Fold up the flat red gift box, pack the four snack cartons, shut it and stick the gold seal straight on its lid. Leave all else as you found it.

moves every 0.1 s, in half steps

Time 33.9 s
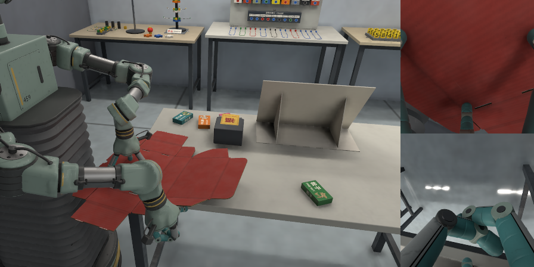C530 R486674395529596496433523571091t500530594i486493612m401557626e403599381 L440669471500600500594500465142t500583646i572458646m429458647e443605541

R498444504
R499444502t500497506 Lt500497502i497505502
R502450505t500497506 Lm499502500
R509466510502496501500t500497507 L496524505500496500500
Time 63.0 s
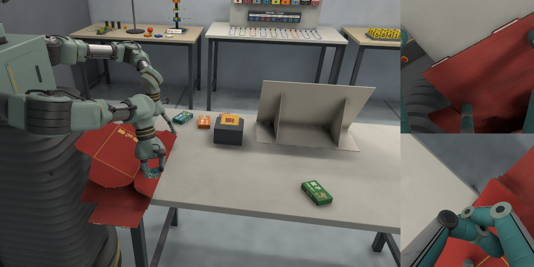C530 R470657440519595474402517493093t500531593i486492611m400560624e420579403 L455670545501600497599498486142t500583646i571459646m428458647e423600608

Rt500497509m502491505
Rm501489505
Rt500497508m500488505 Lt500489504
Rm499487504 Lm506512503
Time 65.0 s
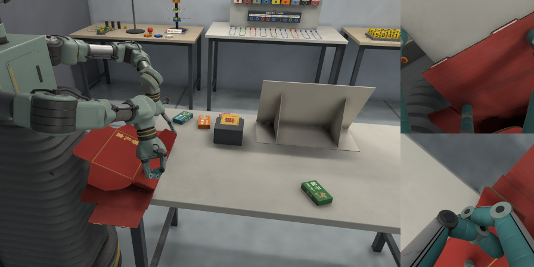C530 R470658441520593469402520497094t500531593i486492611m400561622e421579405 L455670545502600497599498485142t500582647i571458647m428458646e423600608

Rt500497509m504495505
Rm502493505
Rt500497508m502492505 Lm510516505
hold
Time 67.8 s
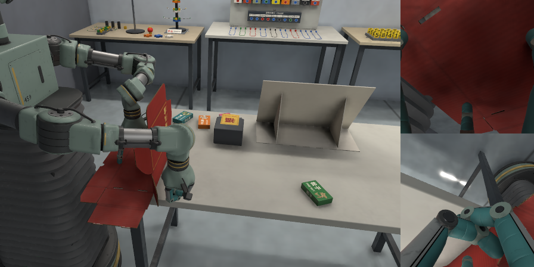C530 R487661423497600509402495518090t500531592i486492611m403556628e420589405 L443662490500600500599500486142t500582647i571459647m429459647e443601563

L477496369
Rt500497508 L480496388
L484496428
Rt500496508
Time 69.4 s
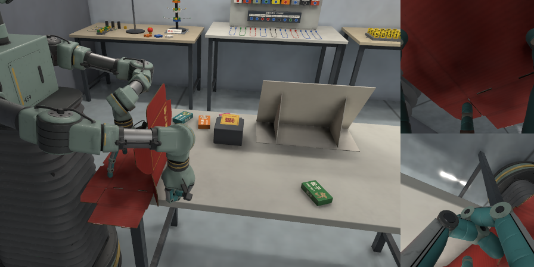C530 R487661423497599509402495518090t500532593i486492611m403556628e420589405 L440661473500600500599500486142t500582647i571459647m429459647e444601543

Rt500497508
Lt500488505i493504503m506504503
Rt500496508 Lt500455510i480510508m519512508
Rt500497510 Lt500424504i459520510m540524510
Lt500405483i449526506m548529506
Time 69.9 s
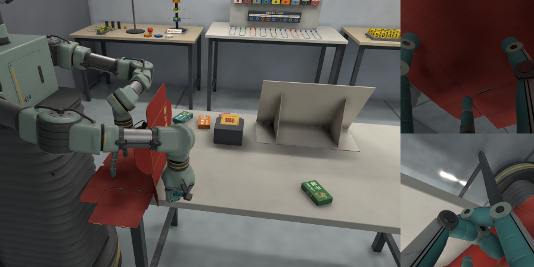C530 R487661423497599509402495518090t500531592i486492611m403556628e420589405 L440661473500600500599500486097t500542657i554467654m445469654e444601543

Rt500497508 Lt500426475i461519502m537522502
Lt500459479i479511499m520512500
Rt500496508
Rt500497509 Lt500500499i496503498m505503497
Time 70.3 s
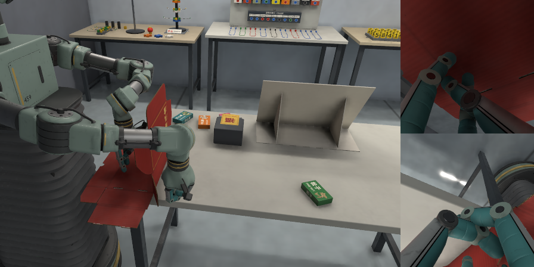C530 R487661423497599509402495518090t500531593i486492610m403556628e420589405 L440661473500600500599500486035t500470634i518485656m479489657e444601543

Rt500497510 Lt500512508i493506488m508504487
Rt500497508 Lt500523513i493508468m509504468
Lt500523511i502503460m499499460
Rt500496508 Lt500519507i507498467m494496468
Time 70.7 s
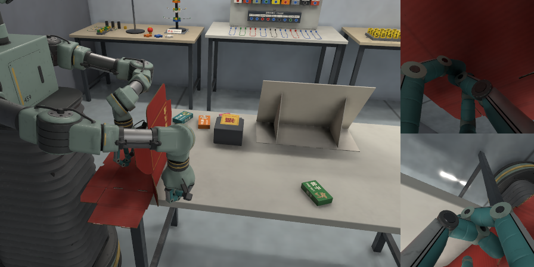C530 R487661423497599509402495518091t500531593i486492610m403556628e420589405 L440661473500600500599500486014t500481639i512495632m488496632e444601543

Rt500497510 Lt500517507
Lt500509503i502497490m498497490
Rt500497508 Lt500504501i502499495m498498495
Rt500497509i496497488m498501498
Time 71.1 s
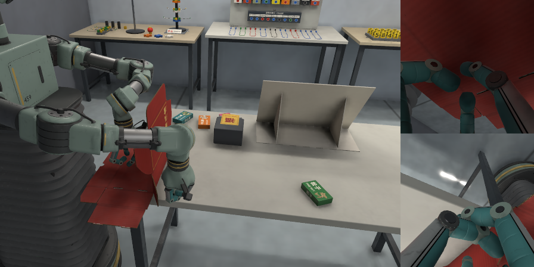C530 R487661423497599509402495518091t500532593i486492611m403556628e420589405 L440661473500600500599500486009t500499646i515491610m484491610e444601543

Rt500500508i495497497m506496506
Rt500503523i500502518m530482522
Rt500503531i516513537m552469529
Rt500500530i526519538m572458522
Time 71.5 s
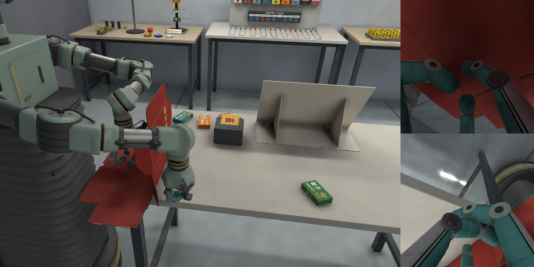C530 R487661423497599509402495518074t500536612i489494630m425543646e420589405 L440661473500600500599500486010t500500647i516491608m484490609e444601543

Rt500498517i521516524m556467510
Rt500498507i511509509m535479501
Rm513492499
Rt500496504i499500497m506497497
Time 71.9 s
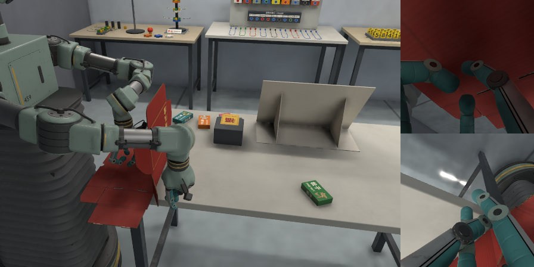C530 R487661423497599509402495518032t500534630i510510654m478512657e420589405 L440661473500600500599500486010t500500647i516491608m484490609e444601543

Rt500487509i498497487m508496487
Rt500475515i501497470m509496468
Rt500471514i508500460m500501459
Rt500477510i510503470m494504468
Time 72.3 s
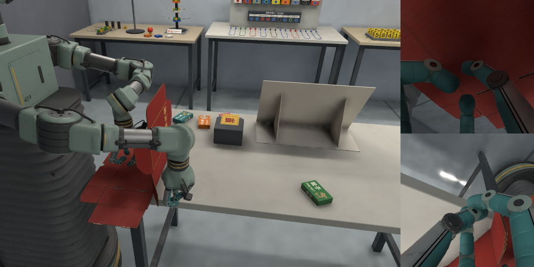C530 R487661423497599509402495518014t500521637i512504631m488505631e420589405 L440661473500600500599500486010t500500647i516491608m484490609e444601543

Rt500481509m496504480
Rt500491503i502503494m498502490
Ri503502497m498501495
R494496498500496500500i502501496 L498498504500504500500
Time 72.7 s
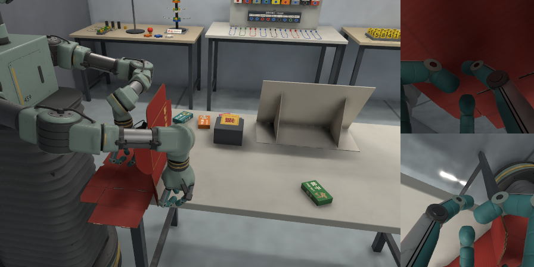C530 R487661423497599509402495518008t500501646i515509612m484509610e420589405 L440661473500600500599500486010t500500647i516491608m484490609e444601543

R486482470495470496500 L503496514494534498500
R475464435490438492500 L509494530489570495500
R457452417488412488500 L513490542486600492500
R441452419489400491500 L513490547485612489500e503482577
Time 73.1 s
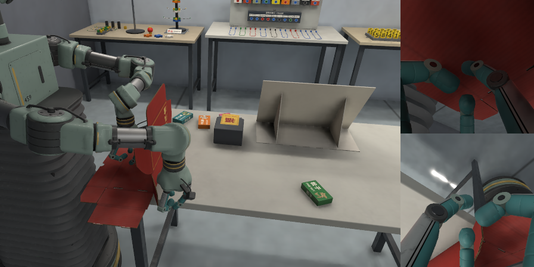C530 R484657414498600505400499490009t500500646i517509608m483509609e417585397 L442661476501600495590497456010t500500647i516491608m483490609e444599549

R414466447492398494500 L513490547484616487500
R392478473494400498500 L513490547485616485500
R373488499496404498500 L515490547486616481500
R365492513498408499500 L515490547486614477500
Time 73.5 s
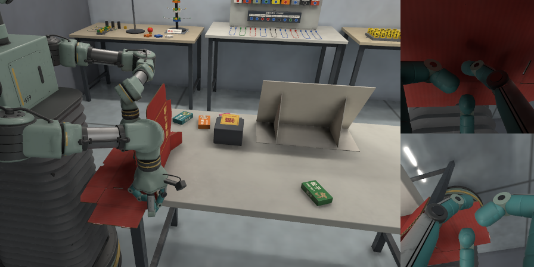C530 R468653407500600500423500437009t500500646i517509608m483509609e404578381 L444660483503599485542485411010t500500647i516491608m483490609e444595562

R362496520500408500500 L515492547487614475500
R363498527501408503500 L516492544488614471500
R369502543501406503500 L519498532489614469500
R379506562500406504500 L523506518492614468500
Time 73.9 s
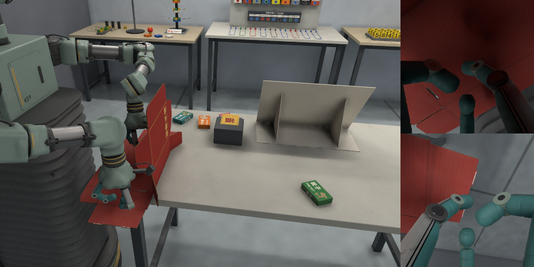C530 R446653411501600500466500406009t500500646i517509608m483509609e392575370 L448659490505597475476477406010t500500647i516491608m483490609e442591574

R394508584500406504500 L528514505493614469500
R407510598502408505500 L531516498494612467500
R416512608502410505500 L534518492493612465500
R419514611504410506500 L534518492494612463500
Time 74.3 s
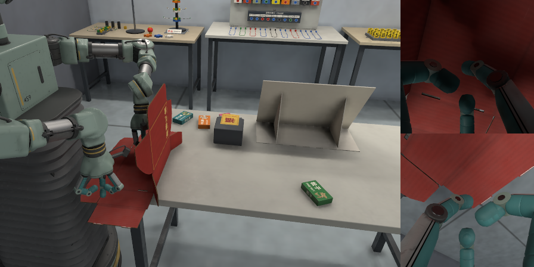C530 R429655426499600500520500402009t500500646i517509608m483509609e393575371 L453661490504595468420483442010t500500647i516491608m483490609e442589577

R420514614505410504500 L532522492495610461500
R421514612505410504500 L529524493495602461500
R422516609504412502500 L519530495495574470500
R428520605502414496500 L510532498496542483500
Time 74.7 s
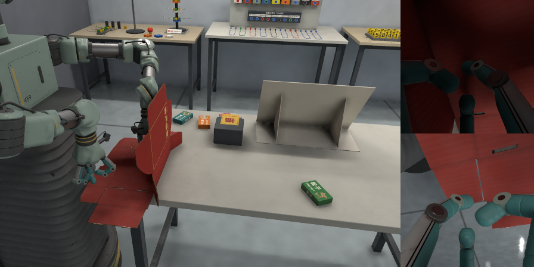C530 R416658445496600501567503426009t500500646i517509608m483509609e404575381 L458666488503593463400502497010t500500647i516491608m483490609e442589576

R436524597501418492500 L502536501
R443530589499422487500 L500534500
R453538578497430481500 L499528502t500501501
R464546565494438478500 L501526503t500503502
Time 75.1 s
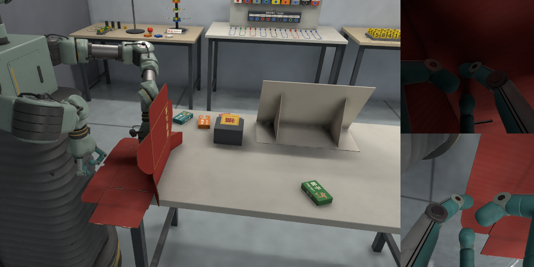C530 R407662459502600500591498459009t500500646i517509608m483509609e417578398 L458669487503592461400505505012t500496644i516491608m483490609e442592575

R478558543493454475500
R490562524493470471500
R496546509496484479500 Lt500509506
R498524504 Lt500510507
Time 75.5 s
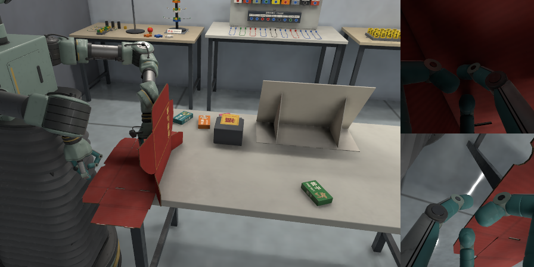C530 R404673467518598497597481485009t500500646i517509608m483509609e424585413 L458669487503592461400506505014t500494642i516491608m483490609e442592575

R500506500500498496500 Lt500511507
Lt500512508
hold
Lt500512508
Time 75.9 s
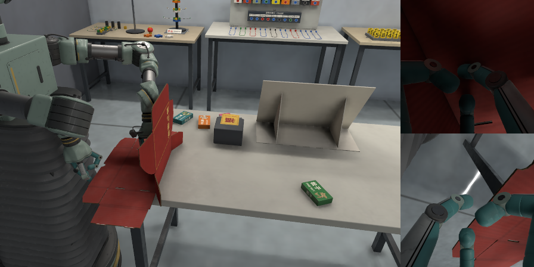C530 R404674467521598497597479486009t500500646i517509608m483509609e424586414 L458669487504592461400506505013t500495643i516491608m483490609e442592575

R507498499 Lt500513508
R521496496 Lt500514509
R534494492500498500500 Lt500515509
R541490491 Lt500517509
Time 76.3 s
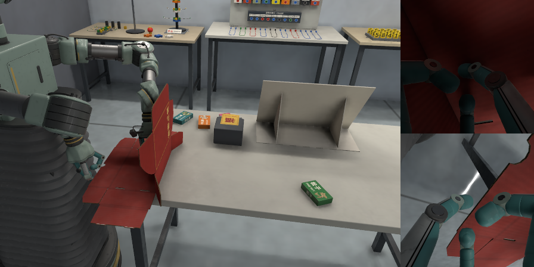C530 R408673466520598497597479487009t500500646i517509608m483509609e424584413 L459669488504592461400506505013t500495644i516491608m483490609e442592575

R536482491 Lt500518509
R528468494500498504500 Lt500519510
R526452496502498510500
R529442497503500519500 Lt500519510
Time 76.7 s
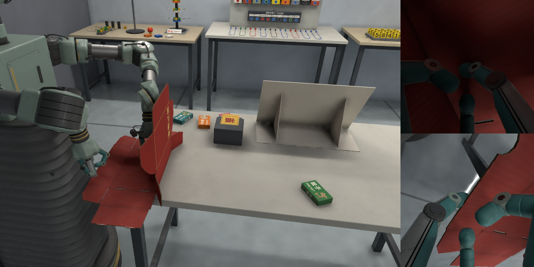C530 R412668465517599498598483488013t500495649i517509608m483509609e422579409 L459669487504592460400507505012t500496645i516491608m483490609e442592575

R538436496503504523500t500505498 L495526502t500521510
R549436497504512528500
R554444496507524525500t500508496
R552458496510540517500t500509496 Lt500522510
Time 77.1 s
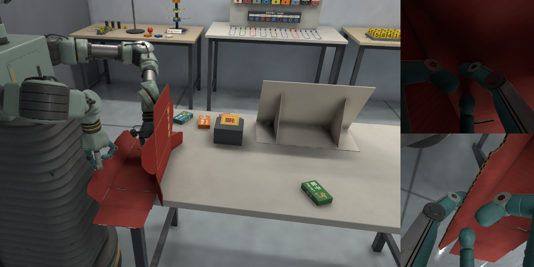C530 R419659464503600500598497479013t500494649i517509608m483509609e418570402 L459669487504592460400507505012t500496645i516491608m483490609e442592575

R545472495511554509500t500510495 Lt500523510
R541480495511564505500t500511495
R539486495512568503500t500511494 Lt500524510
R537492494512570503500t500511494 Lt500525510
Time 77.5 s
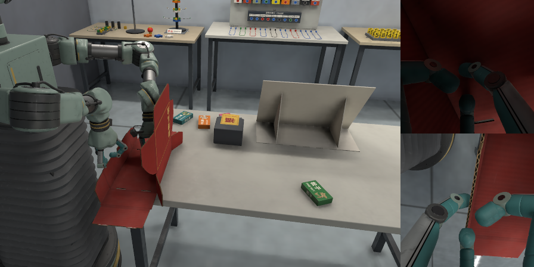C530 R425656463500600506585503447010t500499648i517509608m483509609e415571396 L459669487505592460400507505012t500496645i516491608m483490609e442592575

R537494494514570502500
R535498493514568504500 Lt500526510
R536500491516568504500t500508495
R534504492517568507500
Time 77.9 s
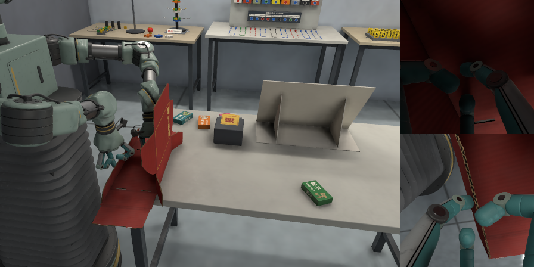C530 R431656463501599514558511419011t500502646i517509608m483509609e412576391 L460669487505592460400507505011t500498645i516491608m483490609e442592575

R534506490518568508500 Lt500526511
R534510492520566510500t500505497
R534514490520564510500
R534520492521558511500t500503498 Lt500527511
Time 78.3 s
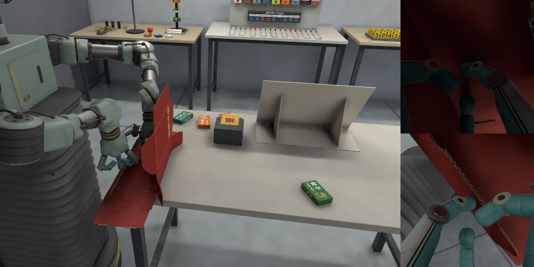C530 R436657462503597524524523406012t500504645i517509608m483509609e409583385 L460669487505592460400507504011t500498645i516491608m483490609e442592575

R529526493518548510500t500502499
R521528496512530507500t500501499
R515528495506516502500t500499500e495520496
R513530495
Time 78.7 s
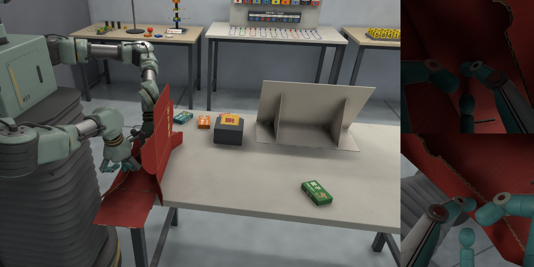C530 R439660462504595531507531405012t500505643i517509608m483509609e406589383 L460669487505592460400507504011t500498645i516491608m483490609e442592575

R513536495
R513540495t500498502
R511540494 Lt500528511
Rt500497504
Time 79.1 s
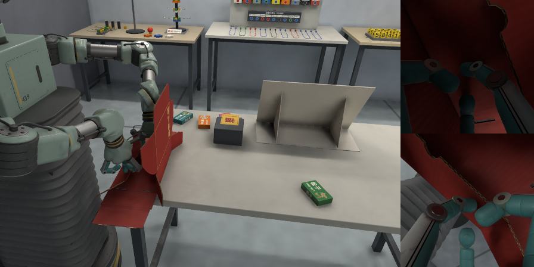C530 R439661462505595531506531405013t500505641i517509608m483509609e406589383 L460669487505592460400508504011t500498645i516491608m483490609e442592575

hold
Rt500496505
Rt500495505
Rt500494506 Lt500529511
Rt500494507
Rt500493507
Rt500492507
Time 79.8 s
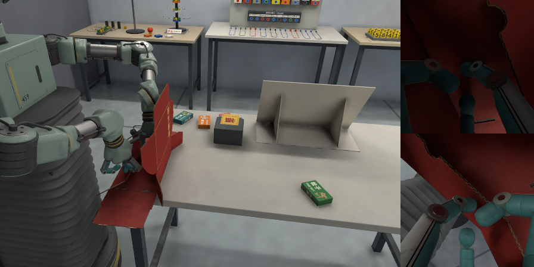C530 R439661462505595531506531405013t500505643i517509608m483509609e406589383 L460669487505592460400508504011t500498645i516491608m483490609e442592575

Rt500491507 Lt500530511
Rt500490508
Rt500490508
Rt500489508
Rt500487509
Rt500486509 Lt500530510
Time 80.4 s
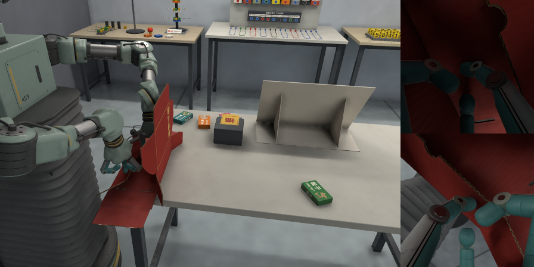C530 R439660462505595531506531405012t500504644i517509608m483509609e406589383 L460668487505592460400508504011t500498645i516491608m483490609e442592575

Rt500485509
Rt500486508
Rt500486508
Rt500485508 Lt500528511
hold
hold
Rt500484508 Lt500527511
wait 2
Rt500483508
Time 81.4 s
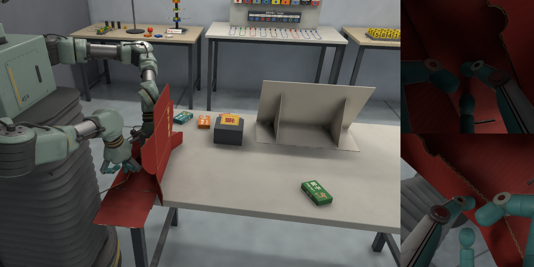C530 R439660461505595531506531405011t500503646i517509608m483509609e406589382 L460669487505592460400508504010t500499644i516491608m483490609e442592575

hold
Rt500482508 Lt500526511
R511542500t500482508
hold
Lt500526512
Rt500482509
hold
Lt500528511
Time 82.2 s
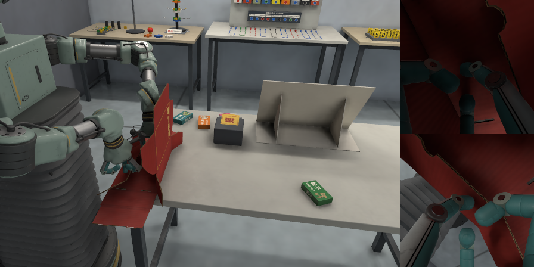C530 R439660461505595531506531405010t500501645i517509608m483509609e406589382 L459668487505592461400508504011t500497645i516491608m483490609e442592575

hold
Rt500481509
Lt500529511
R510538502
R503524503 Lt500530511
R492506503t500482510
R478490506495500502500
R465476511490500504500 Lt500530510
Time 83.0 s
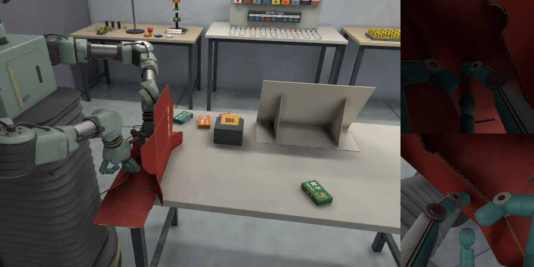C530 R438660461504595530506530405015t500491652i517509608m483509609e406588382 L460668487505592460400507504011t500498646i516491608m483490609e442592575

R449468513481500503500t500490504
R436464513475500503500t500496501
R434462507476502501500t500500499
R440456503480506500500t500504498 Lt500526510
